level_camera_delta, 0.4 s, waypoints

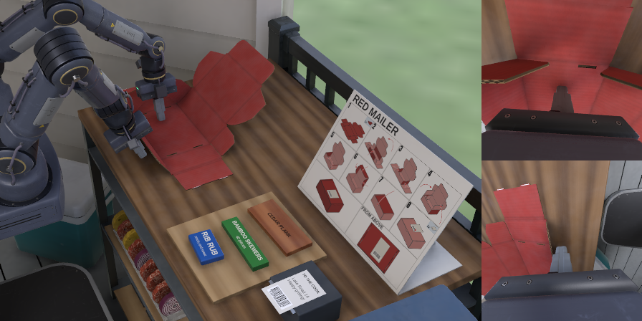R -259 1110 1431, 23 92 30, -83 35 -44, 0. L -234 1167 1683, 9 99 -15, 88 -1 47, 0. Base. Camera 2043, 0 62 78, 100 -1 0

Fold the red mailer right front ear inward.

R506511500500500499501 L499517499499500500501 B500500500
